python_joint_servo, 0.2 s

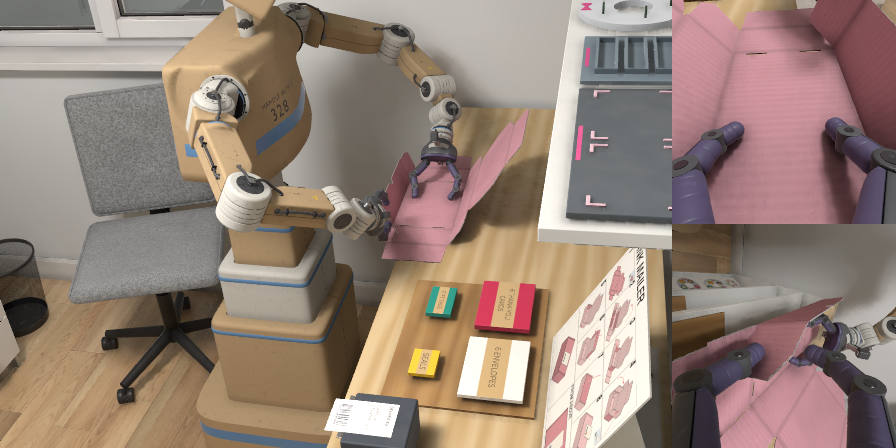R joints 71 60 -97 105 -23 27 41, 366 -151 60, 5 87 -48, -14 48 86, 35, tips 0 -26 146, 0 26 147. L joints 71 28 -97 75 -27 27 141, 442 26 14, 0 -84 -54, -100 1 0, 74, tips 0 46 147, 0 -44 147. Torso joints 455. Base. Camera 845 -1854 1140, -29 80 -53, 96 27 -11
right.servo_j([1.234, 1.045, -1.689, 1.824, -0.409, 0.471, 0.708])
right.gripper.move(0.035)
right.move_thumb(0.000, -0.026, 0.146)
right.move_index(0.000, 0.026, 0.147)
left.servo_j([1.243, 0.485, -1.685, 1.306, -0.478, 0.463, 2.455])
left.gripper.move(0.074)
left.move_thumb(0.000, 0.046, 0.147)
left.move_index(0.000, -0.044, 0.147)
torso.move(0.455)
base.move(0.000, 0.000, 0.000)

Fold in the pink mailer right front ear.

right.servo_j([1.323, 0.891, -1.723, 1.707, -0.430, 0.512, 0.746])
right.move_index(0.000, 0.027, 0.147)
left.servo_j([1.243, 0.478, -1.690, 1.301, -0.484, 0.455, 2.456])
left.gripper.move(0.079)
left.move_thumb(0.000, 0.046, 0.146)
left.move_index(0.000, -0.050, 0.147)
torso.move(0.452)
